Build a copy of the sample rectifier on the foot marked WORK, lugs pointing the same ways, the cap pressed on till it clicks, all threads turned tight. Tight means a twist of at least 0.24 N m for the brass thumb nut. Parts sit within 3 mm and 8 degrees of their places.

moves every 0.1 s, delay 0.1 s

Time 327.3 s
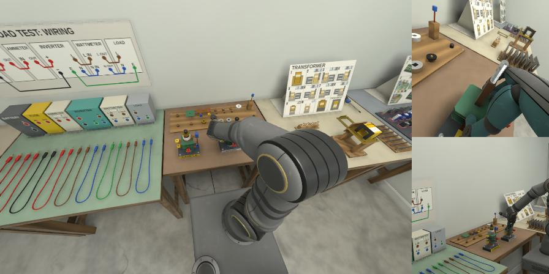C551 R534629361493592539598500517032t512509593i513570593m505538553e534539278 E490552

Rt502505499i501495500
Rt501502504i500501506m500500501
R500500501t501495510i499514510m500499504
Rt499486511i499521509m500500505
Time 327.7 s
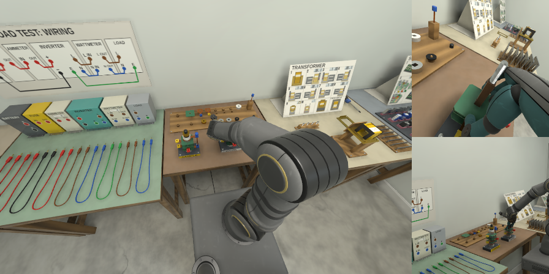C551 R534629361493592539599500517033t514509597i512573599m505537554e535539278 E490552

Rt499482507i500516505m500500505
Rt500486502m500500505
Rt500493499m500500505
Rt500497499
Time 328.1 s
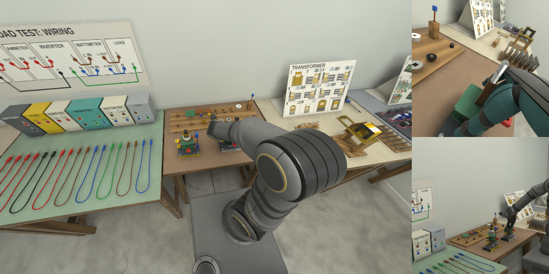C551 R534629361493592539599500517059t513491604i512589604m505537560e534539278 E490552

Rm500500502
hold
Rt500499500
hold
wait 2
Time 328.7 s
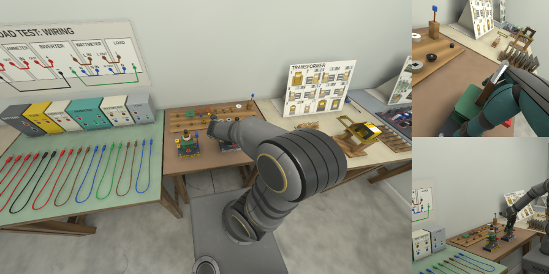C551 R534629361493592539599500517061t513489603i512589604m505537562e534539278 E490552

R502488493500496500500t500505501i500490501
R503476488500491500500t500511501i500485501
R503460489500485500500t500513501i500485501
R502451496500480500500i500487500
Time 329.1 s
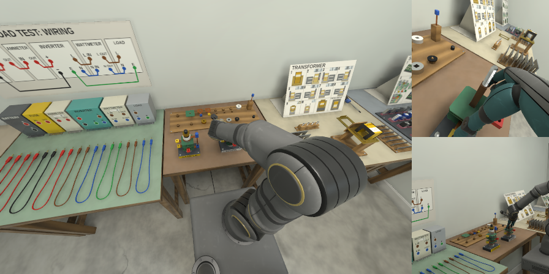C551 R534623358490592538597500525046t513497604i512575605m505537562e541539270 E490552

R501448507500477500500t500508500i500494500
R501450516500476500500i500495500
R501456524500476500500t499502498
R501462530500475500500t499506499
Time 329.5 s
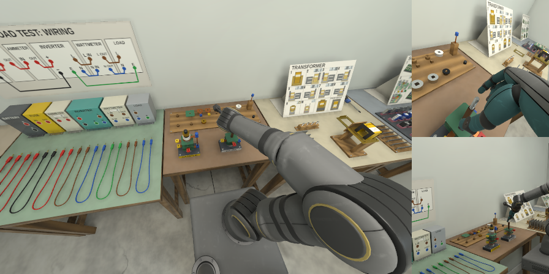C551 R534606362480592534587500549034t513505605i512568605m505537562e549541261 E490552

R502470535500475500500t500502500i501495500
R503478538500475500500i500499500
R505487541500475500500t500501500
R506495542500475500500t500503500i500502500
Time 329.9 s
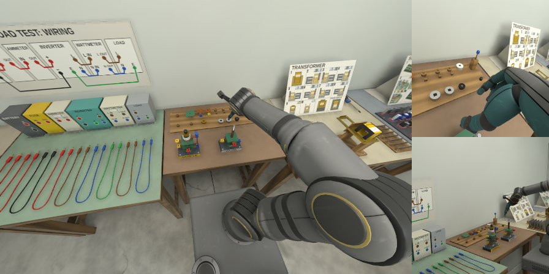C551 R534598373471592526570501572030t513508604i513566605m505537562e549541265 E490552

R507503541501477500500e492496534
R508511539501479500500e485497536
R508515533500482499500e470497535
R507514526500486499500t500501500e451499532
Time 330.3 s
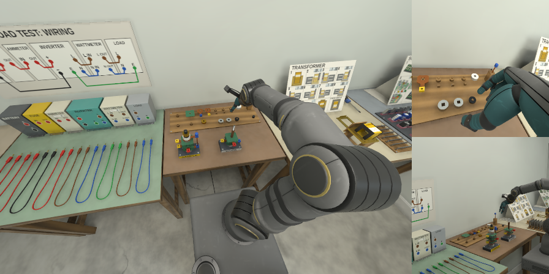C551 R536601385465592517550503587028t513511604i513567605m505537562e545540277 E490552

R506509520502490499500e445502527
R506509517503493499500
R504511516503493500500
R504512515501493500500
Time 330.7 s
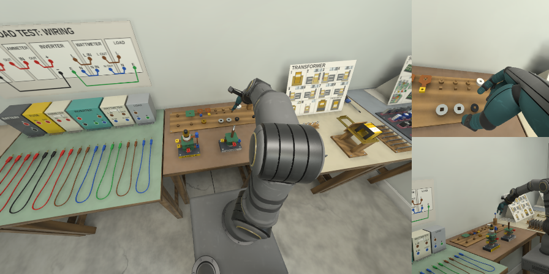C551 R538604391465592516541500591028t513511604i513567605m505537562e529541285 E490552

R503513513500493500500
R504516514500493500500
R505530519500489500500
R507546524500485501500
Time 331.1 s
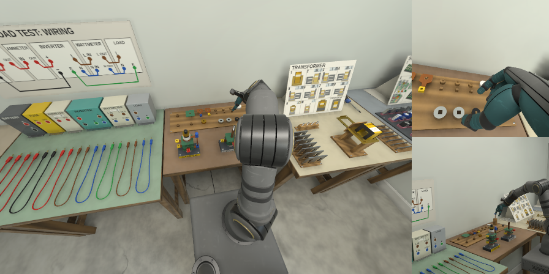C551 R539610395464592512532500595028t513511604i513567605m505537562e526543294 E490552

R506559524500483501500
R504563519501484501500
R500556510501487501500
R497544504501491500500e503518526
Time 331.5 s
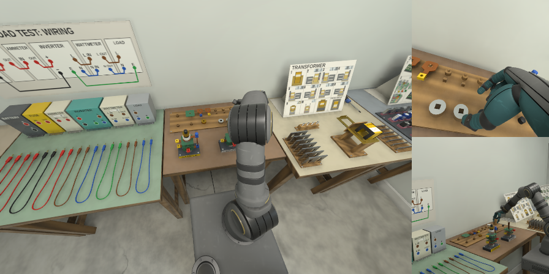C551 R540629402461592505515501599028t513511604i513567605m505537562e527552310 E490552

R497527500501495500500
hold
R500504499500499500500
hold
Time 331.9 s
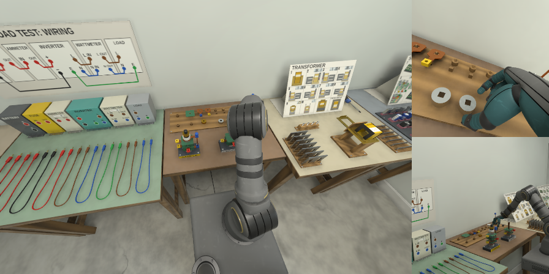C551 R539636402461592504510500599028t513511604i513567605m505537562e527554313 E490552

hold
hold
R496505505
R492512509
R492519510
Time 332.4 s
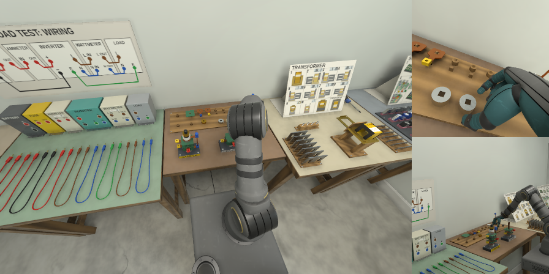C551 R539637402461592504510500600028t513511604i513567605m505537562e527555315 E490552

R495522506
R498517503
hold
hold
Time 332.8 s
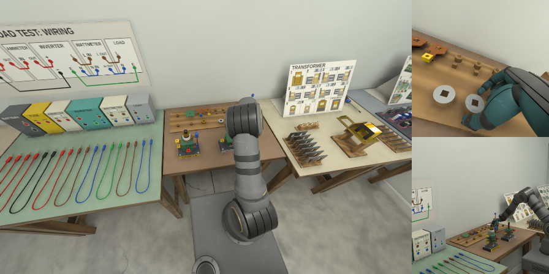C551 R537643404461592504510500600028t513511604i513567605m505537562e526558318 E490552

hold
hold
Rt500505500i500495500
Rt500511500i500489500
Rt500512500i500488500
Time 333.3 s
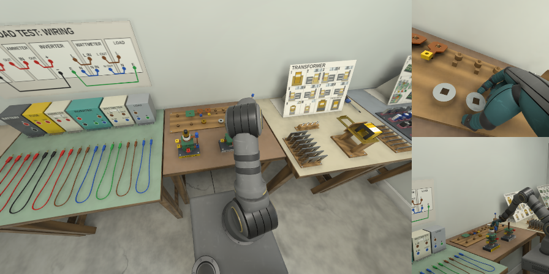C551 R537643404461592504510500600025t513513604i513565605m505537562e526558318 E490552

Rt500503500i500497500
Rt501506499i501494499m500500498
Rt500510497i501490497m500500497
Rt501510498
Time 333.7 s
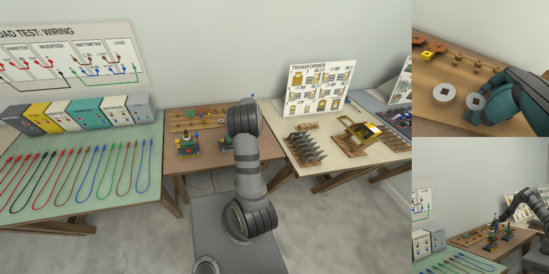C551 R537643404461592504510500600017t513519605i513560606m505537562e526558318 E490552

Rt500511497i501488497m500500497
Rt501508499i501492499m500500497
Rt500505499i500495499
Rm500500497
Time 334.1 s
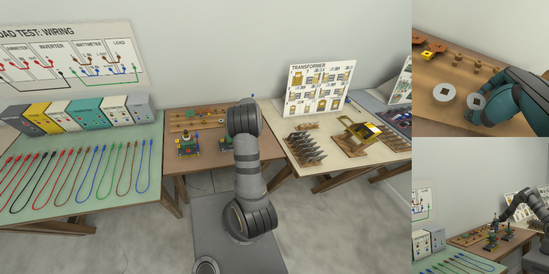C551 R537643404461592504510500600016t513519604i513559605m505537558e526558318 E490552

hold
R500494499i501495499m500500499
R500484497
R500470491
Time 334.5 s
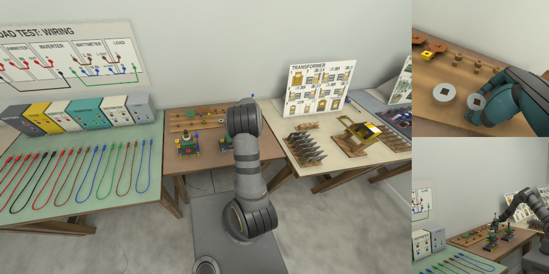C551 R537643404461592504510500600016t513519604i512559605m505537556e526557317 E490552

R499457482
R498449472
R496446463
R496447456t501507499i501494499
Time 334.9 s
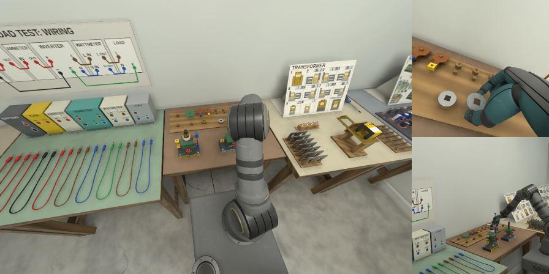C551 R536629398461592504510500599016t512519604i513559605m505537556e527548304 E490552

R496449452500501500500t501508499i501493499
R497452449t501509498i501492498m500500499
R497455447499501501500t501510498i501490498m500500498
R497458445t501510498i501489498
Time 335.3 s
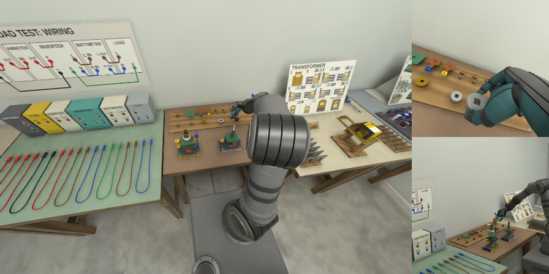C551 R535612382461592505511499599015t513520604i513559605m505537555e537540281 E490552

R498462444t501511498m500501498
R499472450500500499500
R500488460i501489497
R500500474
